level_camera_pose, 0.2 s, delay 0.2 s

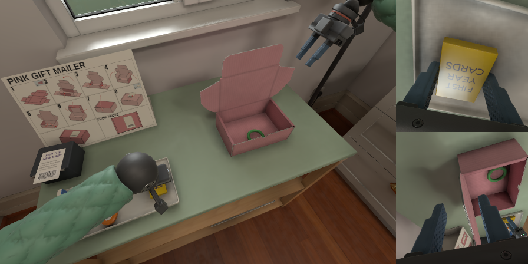R 344 353 556, -47 87 -17, 28 -4 -96, 40. L -172 555 210, -8 97 24, -94 0 -33, 54. Base. Camera 579, -5 80 60, 100 6 0
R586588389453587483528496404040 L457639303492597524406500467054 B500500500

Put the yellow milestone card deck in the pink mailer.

L465623312492597524405500468044
